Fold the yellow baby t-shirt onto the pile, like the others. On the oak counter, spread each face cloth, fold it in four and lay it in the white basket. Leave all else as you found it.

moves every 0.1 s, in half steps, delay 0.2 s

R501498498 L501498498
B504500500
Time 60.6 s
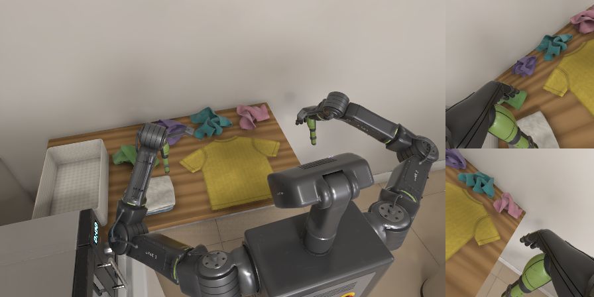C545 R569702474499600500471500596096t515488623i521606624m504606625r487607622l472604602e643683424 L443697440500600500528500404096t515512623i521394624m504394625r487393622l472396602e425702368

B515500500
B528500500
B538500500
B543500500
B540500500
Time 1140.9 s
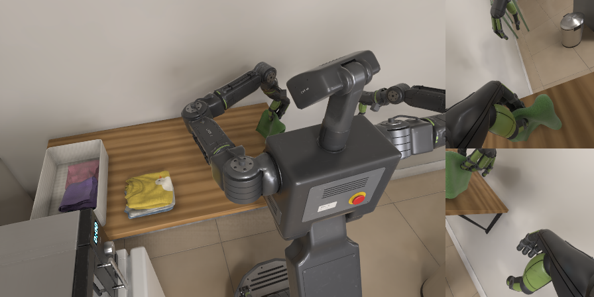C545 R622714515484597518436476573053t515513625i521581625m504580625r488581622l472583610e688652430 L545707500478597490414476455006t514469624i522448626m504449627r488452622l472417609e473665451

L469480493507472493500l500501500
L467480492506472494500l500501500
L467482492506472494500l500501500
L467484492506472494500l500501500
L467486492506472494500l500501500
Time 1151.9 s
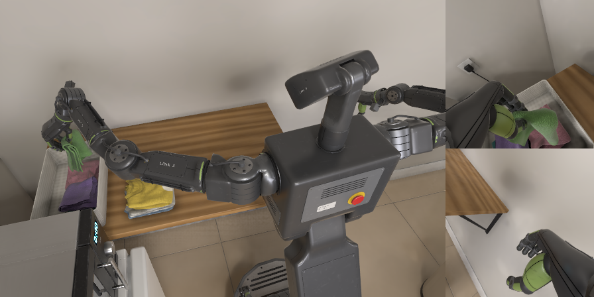C545 R622714515484597518436476573053t515513625i521581625m504580625r488581622l472583610e687652430 L353691457500599514597496523005t510470624i522450625m504449627r488451622l473448609e429657399

Ll500501500
hold
L504506500
L508514502503500499500l500501499
L510518504e498502492
L510516504503500499500
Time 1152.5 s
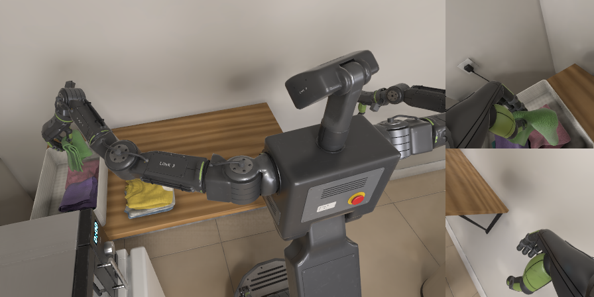C545 R622714515484597518436476573053t515513625i521581625m504580625r488581622l472583610e687652430 L353692457500599514597496523005t510470624i522450625m504449627r488451622l473449609e429657399

L513512506504500498500
L515510507
L517506506502500497500
L519504507
L519502507502500497500
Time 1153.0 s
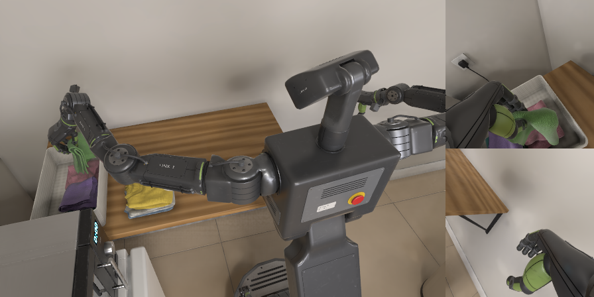C545 R622714515484597518436476573053t515513625i521581625m504580625r488581622l472583610e687651430 L356697459502599517597494523005t510470624i522450625m504449627r488451622l473450608e428658396

L522500506503498495500
L522502506
L518504504502500497500
L516508505
L514510504502500497500
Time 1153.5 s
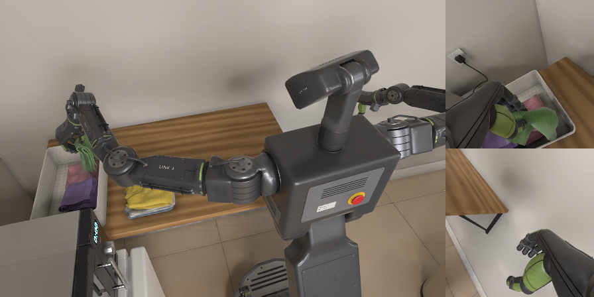C545 R622714515484597518436476573053t515513625i521581625m504580625r488581622l472583610e687652430 L361699461505598519597491524005t510470624i522451625m504449627r488451622l473450608e428659395

L511514505
L509518501501500498500
L506512499
hold
L501498498
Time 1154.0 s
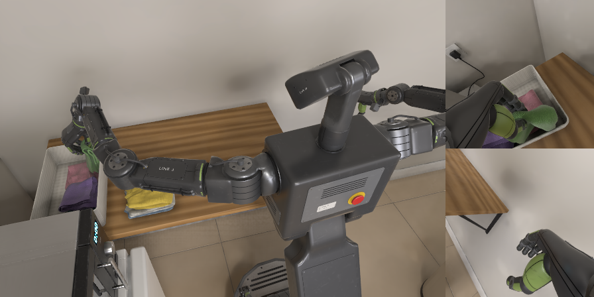C545 R622714515484597518436476573053t515513625i521581625m504580625r488581622l472583610e687652430 L365703463507598520597488523005t510470624i522451625m504449627r488451622l473450608e428661394

hold
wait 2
L498504496501500498500
L493512496500500496500
L489512495
L489508495501500498500
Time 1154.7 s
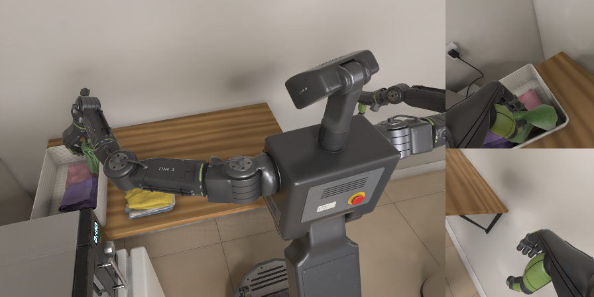C545 R622714515484597518436476573053t515513625i521581625m504580625r488581622l472583610e687652430 L364704463508598520596487523005t510470624i522451625m504449627r488451622l473450608e428661394

L485506493
L484504492
L484502492501500498500
L484502492
L484504492
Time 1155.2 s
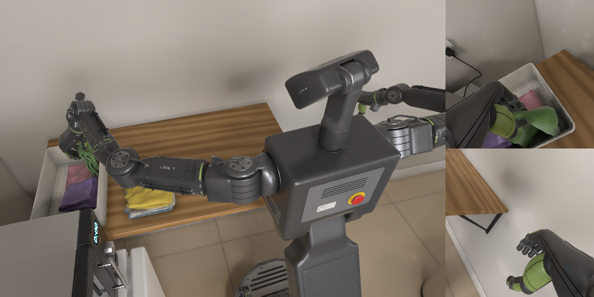C545 R622714515484597518436476573053t515513625i521581625m504580625r488581622l472583610e687652430 L360707462510597520596485523005t510470624i522451625m504449627r488451622l473450608e428662397

L485506493
L487506494500498504500
L487508494
L486510492498500503500
L486510492498500503500
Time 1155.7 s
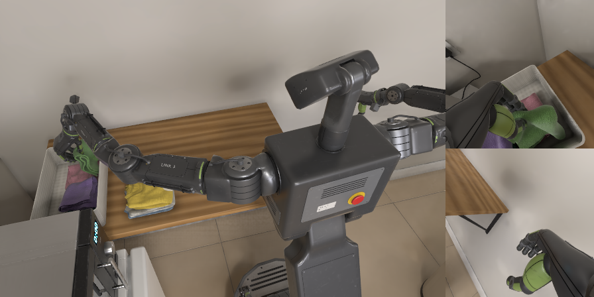C545 R622714515484597518436476573053t515513625i521581625m504580625r488581622l472583610e687652430 L356709460510597521596486523005t510470624i522451625m504449627r488451622l473450608e429662400

L487510494500500504500
L490510494
L488508493500500504500
L488508493500500504500
L489510495501500506500
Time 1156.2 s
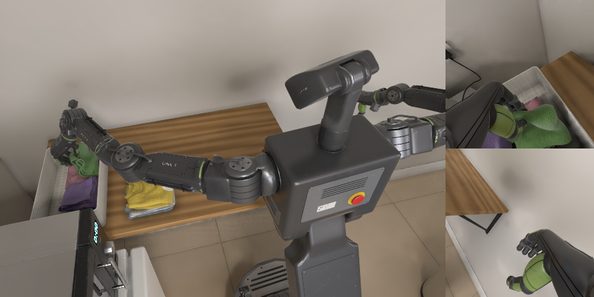C545 R622714515484597518436476573053t515513625i521581625m504580625r488581622l472583610e687651430 L352713459507598520597489523005t510470624i522451625m504449627r488451622l473450608e430663403

L489512495500500507500
L490512494499500506500
L491512495499498506500
L491512495500498507500
L490510494500500507500
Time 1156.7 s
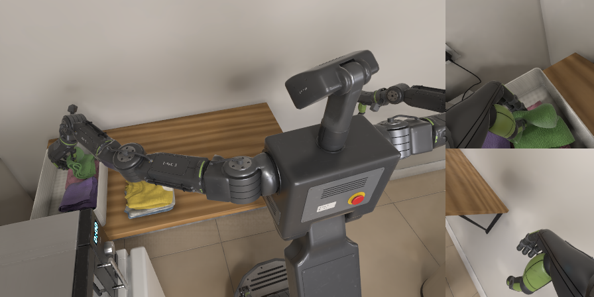C545 R622714515484597518436476573053t515513625i521581625m504580625r488581622l472583610e687651430 L348716458502598519597494523005t510470624i522451625m504449627r488451622l473450608e431665404

L491510492500500507500
L491512495500500507500
L490512494499500509500
L491512495500500512500
L491512495500500512500
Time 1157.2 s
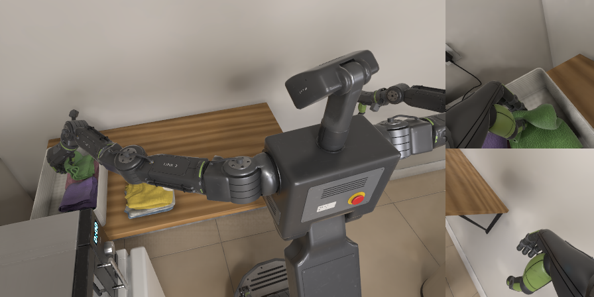C545 R622714515484597518436476573053t515513625i521581625m504580625r488581622l472583610e687651430 L344720457496598519597500523005t510470624i522450625m504449627r488451622l473450608e431667404

L491512495499500509500
hold
L501500498501500503500
hold
hold
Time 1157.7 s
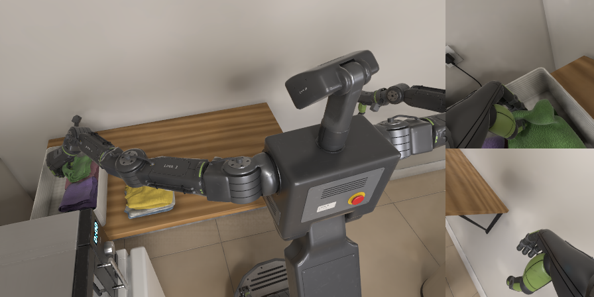C545 R622714515484597518436476573053t515513625i521581625m504580625r488581622l472583610e687651430 L342724456488598518597508523005t510469624i522450626m504448628r487451622l473450608e431670403

L501498498
hold
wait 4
L498498496
L495498497
L493500496
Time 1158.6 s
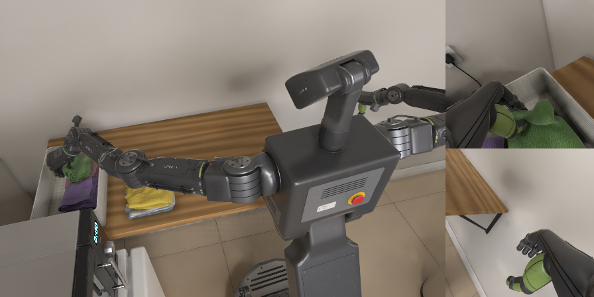C545 R622714515484597518436476573053t515513625i521581625m504580625r488581622l472583610e687652430 L342724456487597519597508523005t510469624i522450626m504448628r487451622l473450608e431670403

L494500494
L494498494
L495498497
hold
hold
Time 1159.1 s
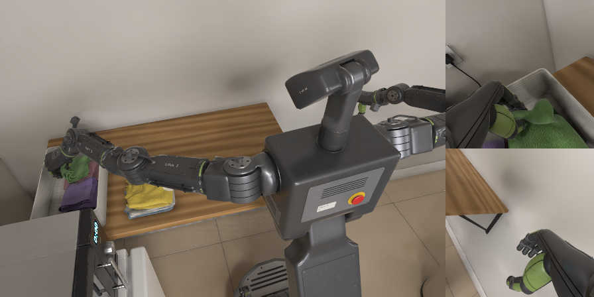C545 R622714515484597518436476573053t515513625i521581625m504580625r488581622l472583610e687652430 L340724455487597519597508523005t511469624i522450626m504448628r487451622l473450608e432670406

hold
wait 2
L500498496
hold
L499498497
hold
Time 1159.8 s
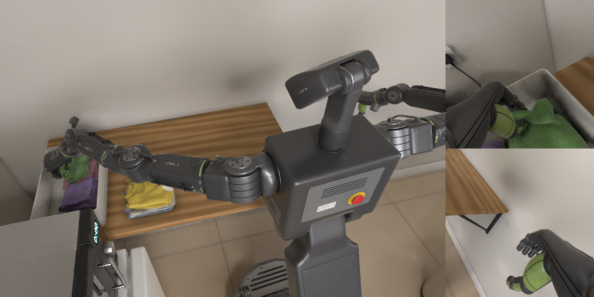C545 R622714515484597518436476573053t515513625i521581625m504580625r488581622l472583610e687651430 L339724455487597519597508523005t511469624i522450626m504448628r487451622l473450608e432670407

hold
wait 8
Lt506481494i498507497m500506496r499498500l499496501
L503498499t505498499i499489502m500489500r499485501l497484503
Lt504515500i500475501m500478499r499475501l498474502
L504498498t504521501i500474500m501474498r501475500l500474500
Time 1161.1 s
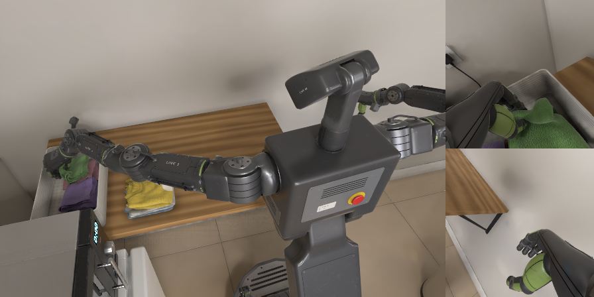C545 R622714515484597518436476573053t515513625i521581625m504580625r488581622l472583610e687651430 L339724455487597519597508523006t511469624i521448626m503447628r487449623l472448609e433670408

L504498498499500502500t502521500i499481498m501480498r502485498l501483499
L504498498t501510500i500489498m500487498r501491498l502489498
Lt500504500i500495499m500492499r500494499
L503496499t500502500m500495499
L503496499m500496500l501499500
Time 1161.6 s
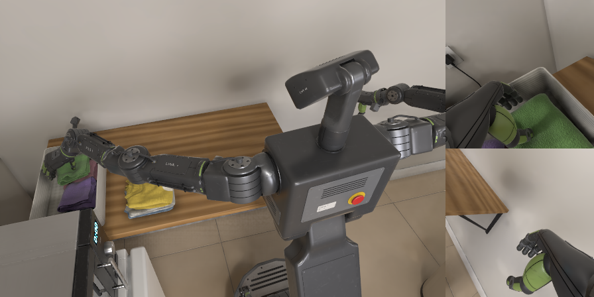C545 R622714515484597518436476573053t515513625i521581625m504580625r488581622l472583610e687651430 L340725455486597518597509523056t515490624i521418625m504418625r488420622l471416610e432670407

Lm500498500r500499500
L504498498
Lt499500500
L506498499m500502500
L506496499501500503500m500503500
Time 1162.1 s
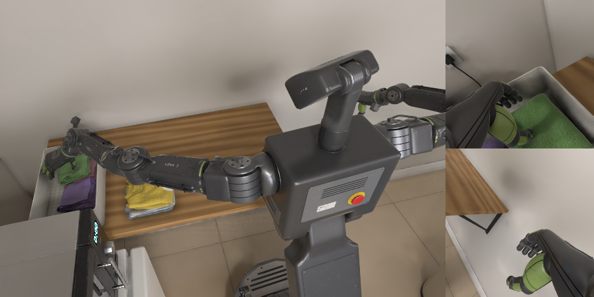C545 R622714515484597518436476573053t515513625i521581625m504580625r488581622l472583610e687651430 L340725455486597518597509523060t515490624i521417625m504414625r487417622l473414609e432670406

hold
hold
L503498499
L504498500
hold
